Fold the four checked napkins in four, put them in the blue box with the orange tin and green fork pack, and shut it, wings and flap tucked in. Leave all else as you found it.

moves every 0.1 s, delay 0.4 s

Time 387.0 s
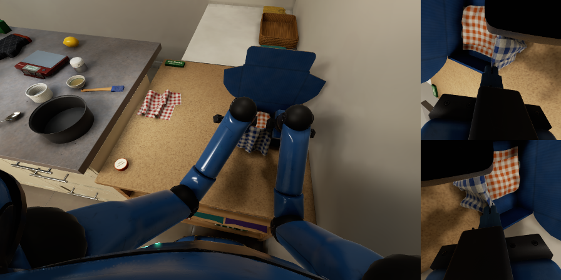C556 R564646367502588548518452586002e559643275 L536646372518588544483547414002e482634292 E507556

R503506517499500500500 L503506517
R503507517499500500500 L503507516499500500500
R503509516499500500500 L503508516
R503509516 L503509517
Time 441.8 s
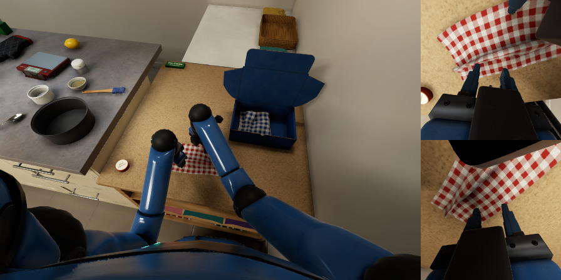C556 R492673360499600504423496563044e530630290 L469673342501598520583510445044e451649260 E507556

R493501504498486500500 L509501495499489498500
R493501504498487500500 L508501496499489498500
R492501505498487500500 L509501496499489498500
R493501504498487500500 L509501495499490498500
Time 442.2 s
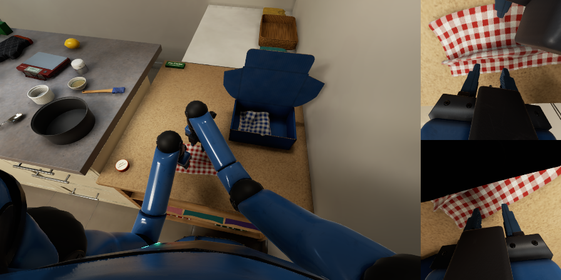C556 R488674362499600500411499546044e527626293 L473673340501598518591506460044e452649260 E507556

R494501504498488500500 L508501496499491498500
R494501503498490500500 L506501496499492498500
R496500502499493501500 L505500497499494498500
R498499502499496501500 L503500498499496499500
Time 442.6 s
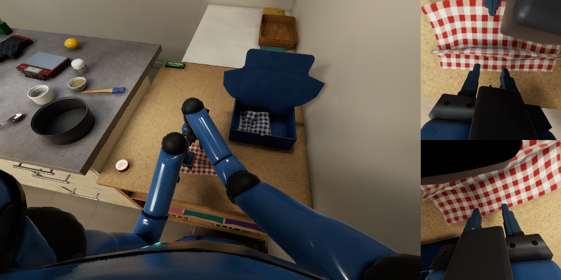C556 R485674364499600497404500527044e524622297 L476674338501599517597503476044e452650260 E507556

R499500501500498500500
hold
hold
hold
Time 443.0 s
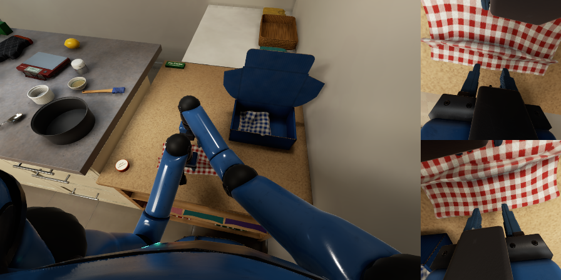C556 R483675366499600494401500513044e523618300 L479674337502599516599500487044e452649260 E507556

R500501500 L501501500
R500503500 L501503500
R501505500 L500506500499500500500
R501507500 L500508500498500500500
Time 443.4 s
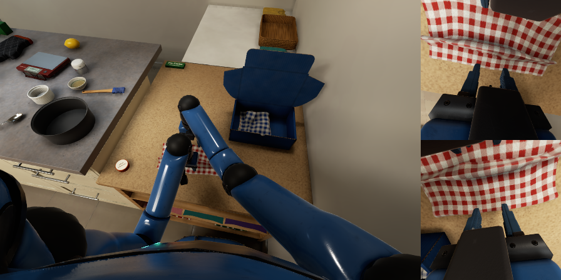C556 R483675366499600494401500512044e523618300 L479674337501599515599501487044e452650260 E507556

R501509500 L501509501498500500500
R501510501 L501510501498500500500
R501509501 L501510501498500500500
R501508500 L501508501498500500500
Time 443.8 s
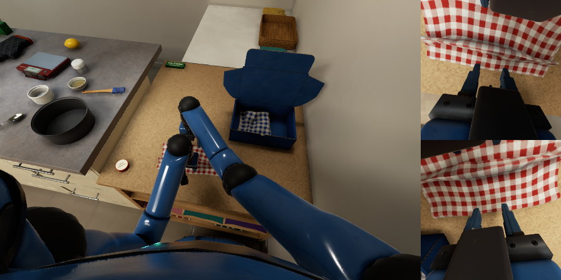C556 R483677366499600494401500512044e523618300 L479677337501599514599500487044e452649260 E507556

R500505500 L501506501
R500503500 L501503500499500500500
R500501500 L500501500
L500500500
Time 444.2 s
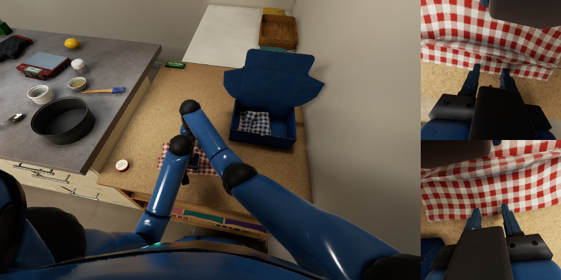C556 R483681366499600494401500512044e523618300 L480681337501599510599500487044e453649261 E507556

R500500500
hold
R500500500 L500500500
R500502500 L500502500
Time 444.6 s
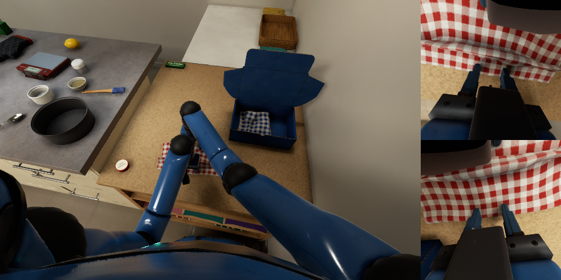C556 R483682366499600494401500512044e523618300 L480682337501600509599500488044e453649261 E507556

R500504500 L500504500
R500504499 L500503500
R500503499 L500501500
L500501500
hold
R500501500499500500500
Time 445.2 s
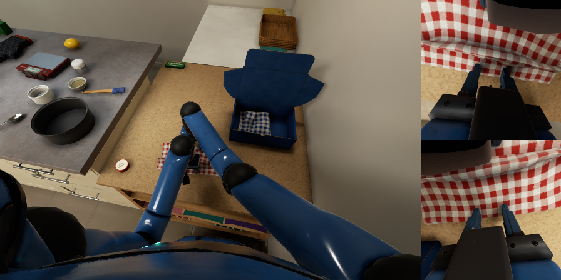C556 R483684366499600494401500512044e523618300 L480683337501600509599500487044e453649261 E507556

L500501500
hold
R500501500500500500495 L500502500500500500496
hold
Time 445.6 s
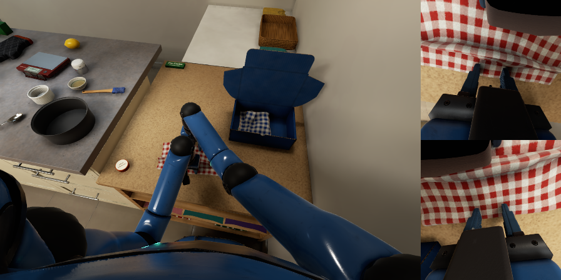C556 R483684366499600494401500512044e523618301 L480684338501600509599500487044e453649261 E507556

R500501500500500500490 L500502500500500500490
R500502500
R500502500500500500497 L500502500500500500497
hold
R500501500500500500495 L500502500500500500495
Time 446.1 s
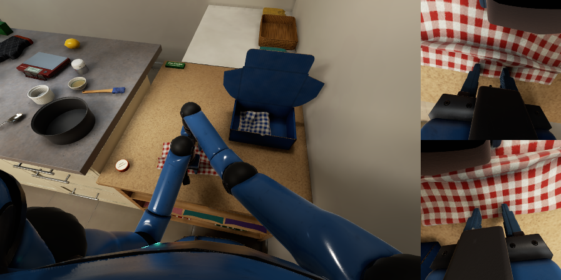C556 R483684367499600494401500512040e523618301 L480684338501600510599500488040e453649261 E507556

hold
R500502500499500500495 L500502500500500500496
hold
R500502500500500500495 L500502500500500499495
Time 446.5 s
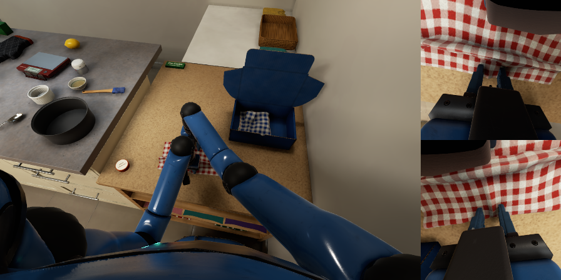C556 R483684367499600494401500512027e523618301 L480684338501600510599500488026e453649261 E507556

hold
R500501499500500500496 L500502500500500500495
hold
R500502500499500500496 L500502500499500500496
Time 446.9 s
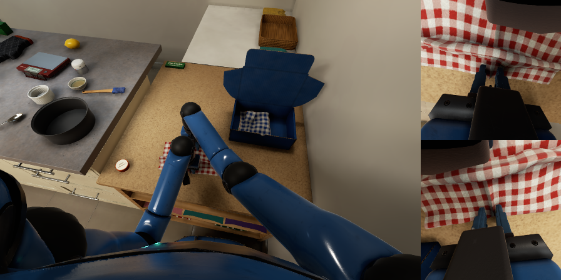C556 R483684367499600494401500512017e523618301 L480684338501600510599500488018e452649261 E507556

hold
R500502500500500500497 L500502500500500500497
R500501500
R500501500500500500495 L500503500500500500495
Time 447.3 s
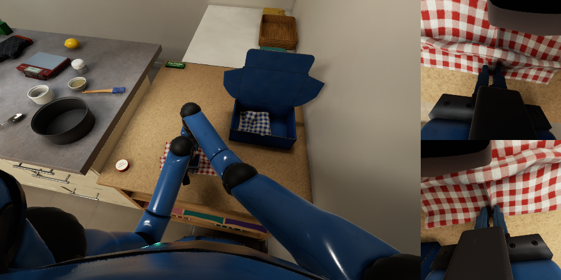C556 R483684366499600494401500513010e523618301 L480684338501600510599500488008e453649261 E507556

hold
R500502500
L500502500
hold
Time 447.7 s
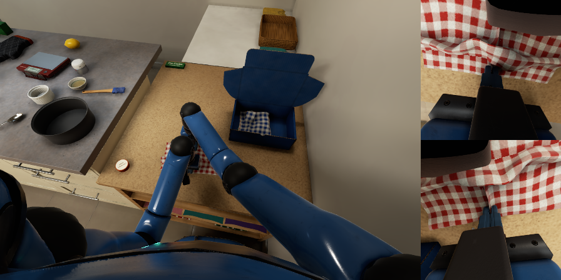C556 R483684366499600494401500513002e523618301 L480684338501600510599500488002e453649261 E507556

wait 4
L500503500
hold
hold
R500499500 L500500500
R500495500501500500500 L500497500501500500500
R500490501502500500500 L500491500503500499500
R501485501503500499500 L500485500504500499500
R500482500504500499500 L500482500504500500500
R500480500505500500500 L501480500504500500500
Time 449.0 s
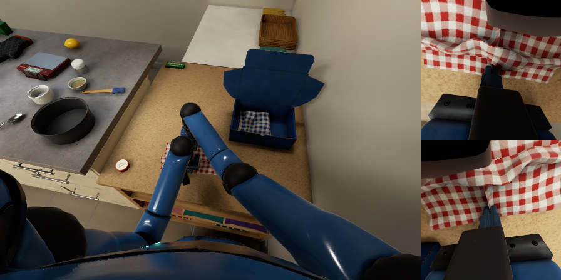C556 R483683366499600494401500513002e523618300 L480684338501599510599500488002e452649260 E507556

R501480501506501500500 L501479502505501500500
R502480502506503499500 L500480502506503500500
R503480502506504499500 L500480502506504500500
R504480501506504500500 L500480502506504500500
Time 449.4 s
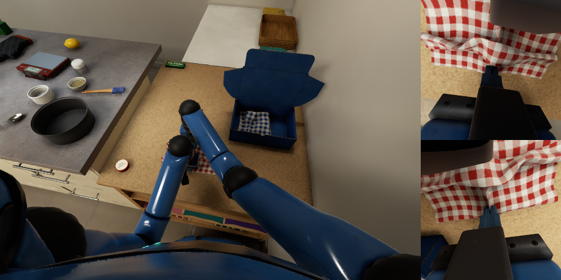C556 R483677366500600500401500513002e524621297 L480677338502599516599500488002e452650260 E507556

R505482502506504500500 L500482502506504500500
R505485502505504500500 L500485502505504500500
R504489501503503500500 L501489502503503500500
R503493501502501500500 L500493501502501500500
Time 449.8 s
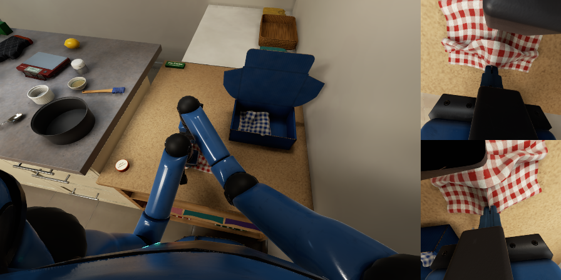C556 R484668367501600509401499517002e525625294 L480668339503597524599501483002e452650259 E507556

R501497501 L500497501
R500499500 L500499500
hold
hold
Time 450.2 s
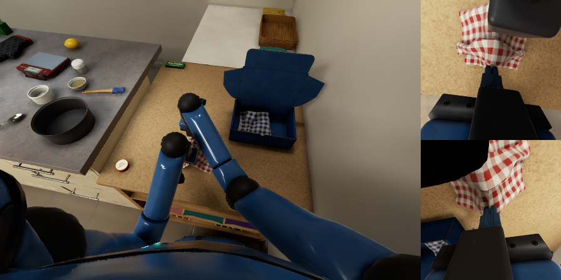C556 R486662368501599516402498522002e525626293 L480662340505595531598502478002e452650260 E507556

R501498500501502500500 L500498500501502500500
R502495500502504500500 L500495501502504501500
R504492500503506501500 L499491502503506502500
R506489500504509502500 L499488502504509502500
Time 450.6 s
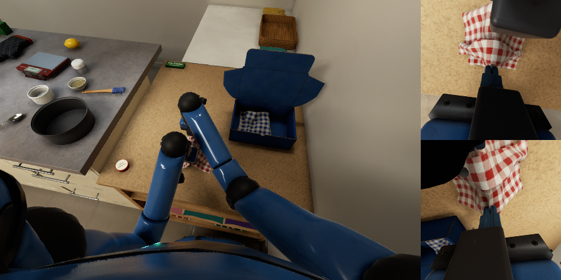C556 R486661368501599516402498521002e525626293 L480661340505595531598502479002e452649260 E507556

R508487499504511503500 L499487503504511503500
R510486499505512503500 L499486504505511503500
R511486499505512503500 L500485504505512503500
R511487499505512503500 L501486505505512504500
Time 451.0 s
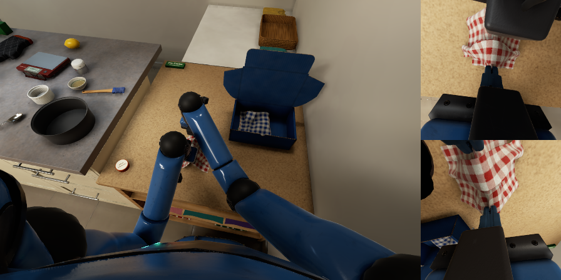C556 R488658368501598520405495530002e526627291 L480658340506594535595505469002e453649260 E507556

R512488499505512503500 L501488505505512504500
R513491498505512503500 L501490505505512503500
R514493498505512503500 L501492505505512503500
R514494498505513504500 L501494505505512504500
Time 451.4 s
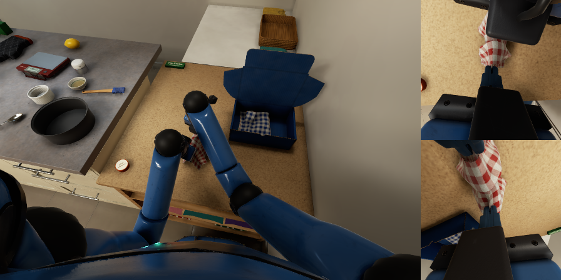C556 R493652367501596528412487547002e528630289 L480652342508591540588513454002e453649262 E507556

R515495497503513505500 L503495505504512505500
R516496497503512505500 L505496505503512505500
R517497496503512505500 L507497506503512505500
R518497495502512505500 L509497506503513506500
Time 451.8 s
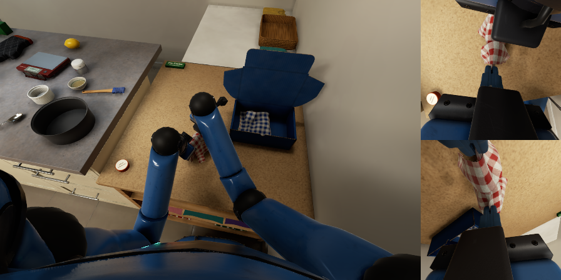C556 R499648367501594535424478561002e532633286 L480648345511588545577521439002e453649262 E507556

R519498495502512505500 L512496506503513506500
R520498495503512505500 L514496506502512505500
R521498494503512505500 L515497506502512505500
R521497494502512506500 L516498506503512506500
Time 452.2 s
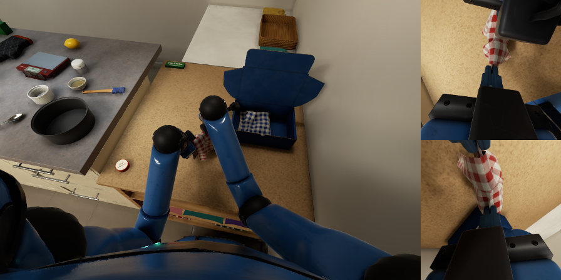C556 R506647365500592538438470573002e536636283 L483647347513587547562530427002e454649265 E507556

R522498494502513506500 L516498507503512506500
R522499494502513505500 L517498507503512505500
R522499495503512505500 L518499506502512505500
R523499495502512505500 L518499505502512506500
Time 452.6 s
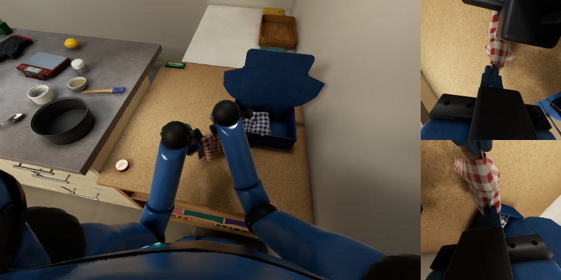C556 R515645362500591542456462581002e541640278 L490645350514587548544538419002e457648268 E507556

R523499496502510505500 L518499505502510505500
R523500496502508504500 L519499506502509504500
R524500495501508504500 L520499506502508504500
R525500495501508504500 L522500504501508504500
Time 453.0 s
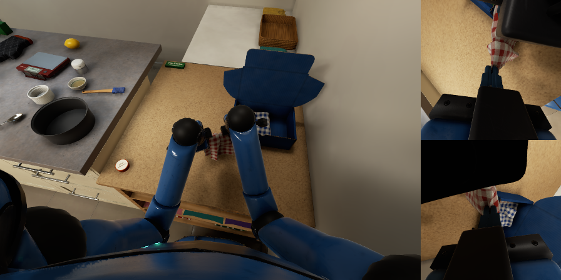C556 R525645360501589545475456587002e545642274 L498645353515586548525544414002e460647272 E507556

R526499496501508504500 L524500504501508504500
R526500496501508504500 L525499505502507504500
R527499496501508504500 L526499505502507504500
R527500496501508503500 L528499504501508504500
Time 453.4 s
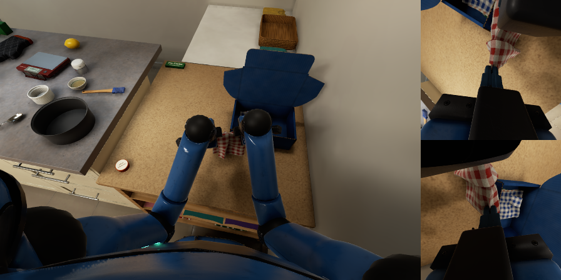C556 R536645358500588547489453588002e550644270 L507645356516586548511547412002e464646276 E507556

R528500496502508503500 L529499504501508504500
R528500496502508504500 L529499504502508504500
R526499496501507504500 L527500503502507504500
R522500497501506503500 L524500503501506503500
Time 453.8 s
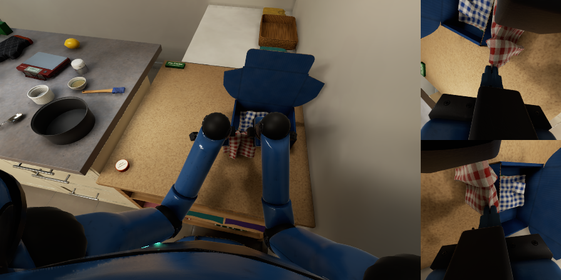C556 R548645356501587548503452587002e554646267 L519645358516586548497549413002e471643280 E507556

R516500498501504502500 L518499502500504502500
R510499498500503501500 L511499501500503501500
R505499499 L505499500
hold
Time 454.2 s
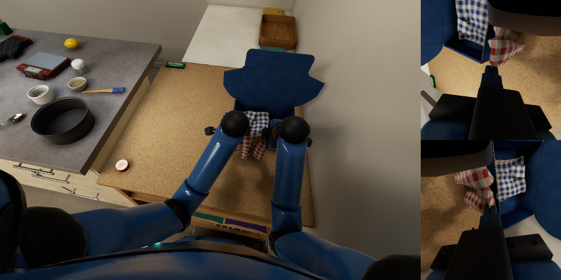C556 R559645355501586550515450585002e557646264 L531645360516586548485550415002e477640283 E507556

hold
L500500500
hold
hold
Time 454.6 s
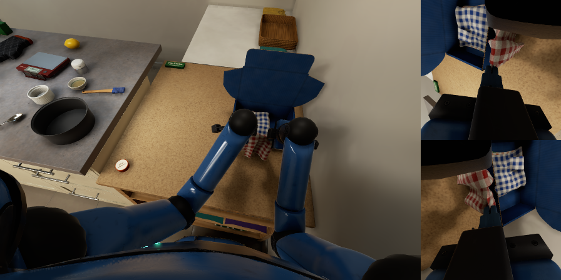C556 R562645354501586550518450585002e558646264 L534645360516586548483550415002e479639284 E507556

hold
hold
hold
hold
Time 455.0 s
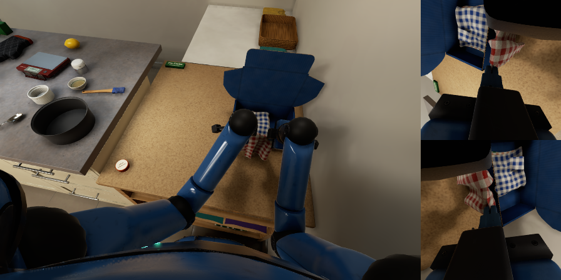C556 R562645354501586550518450585002e558646264 L534645360516586548483550415002e479639284 E507556

hold
hold
hold
hold
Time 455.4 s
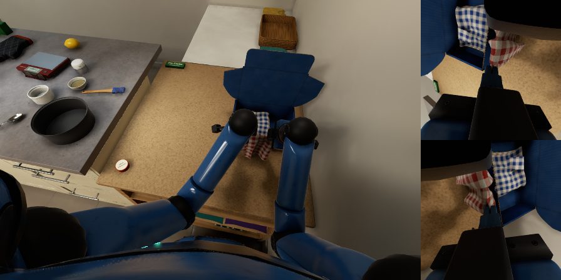C556 R562645354501586550518450585002e558646264 L534645360516586548483550415002e479639284 E507556

hold
hold
hold
R500501502500500501500 L500500502
R500501505 L500501505
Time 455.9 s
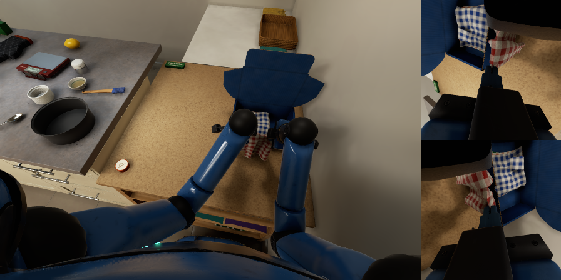C556 R562645354501586550518450585002e558646264 L534645360516586548483550415002e479639284 E507556

R501502509 L501503509
R502503513 L501504513
R502504516499500500500 L501504516499500501500
R502505518 L502504517
R502505518499500501500 L502505518499500500500
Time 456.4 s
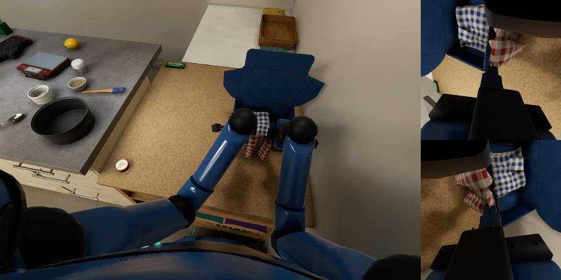C556 R562646356501586550518450585002e558646266 L534646362516586548483550415002e479639285 E507556

R502505518499500501500 L502505518498500500500
R503505518498500500500 L503504518
R504504518498500500500 L503504518498500500500
R504504518 L504505518498500500500
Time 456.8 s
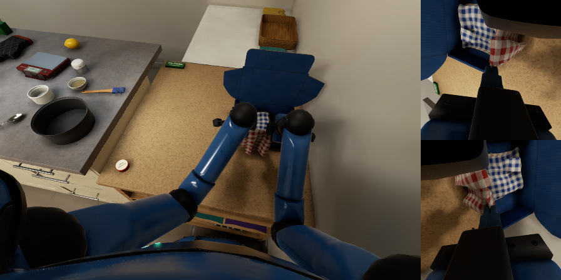C556 R563648364500587549518452586002e559644271 L535648369516587546482548414002e481636289 E507556

R504505518499500500500 L504505517498500501500
R504506517498500500500 L503506517
R503507516 L503507517499500500500
R503507516499500500500 L503508516
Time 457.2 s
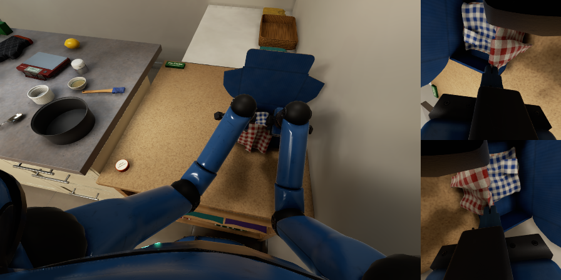C556 R565650372500589547518454587002e560641278 L536650378515589543482545413002e483632295 E507556

R503508516 L503508516
R503509516 L503509516499501500500
R503511515500500500500 L503510516
R503511516 L503511516500500500500
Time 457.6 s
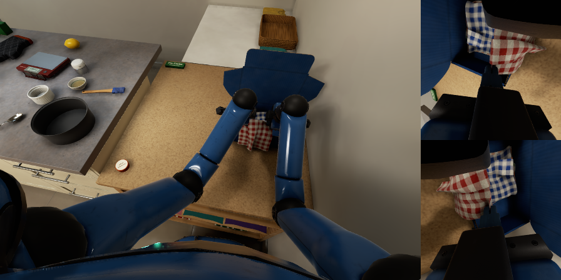C556 R566653380499590544518457588002e561638284 L538654385515590541482543412002e485628301 E507556

R503511515 L503511515
R503511515502500500500 L502511515502500500500
R503512515503500500500 L502511515503500500500
R502512514503500500500 L502512514503500499500
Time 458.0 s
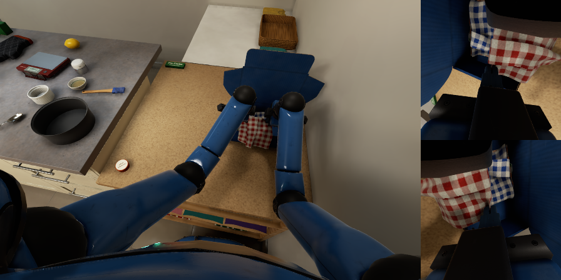C556 R567658387499590543518457589002e561636288 L539658393515590540482542411002e486624305 E507556

R502511515503501500500 L503511515503500499500
R503510516504501499500 L503511515504500499500
R503510516505500499500 L503510516505500500500
R503510516505500499500 L503509517505500500500
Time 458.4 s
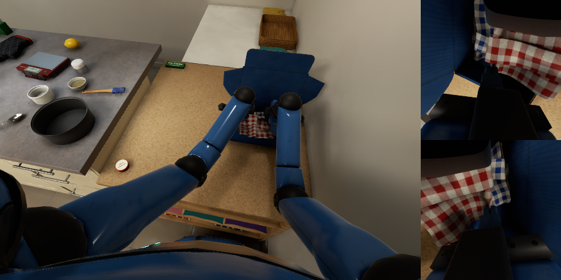C556 R569664394499589546518455587002e562634290 L541664399515589543482545413002e487621308 E507556

R504508517505500500500 L503508517505500499500
R503506516505500500500 L503506516505500499500
R503504514505500499500 L503504513505500500500
R502503510504500499500 L502502510504500500500
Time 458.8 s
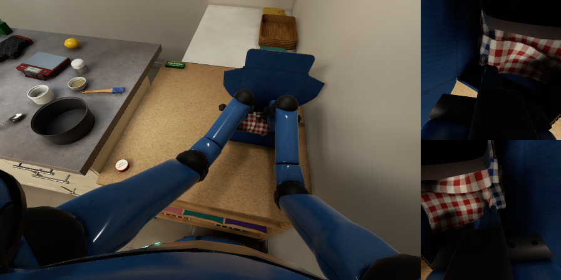C556 R570669401500586552518449584002e562633293 L542669407516586549482551416002e489617312 E507556

R501501506 L501502506
R501500503501500500500 L501500503501501500500
hold
hold
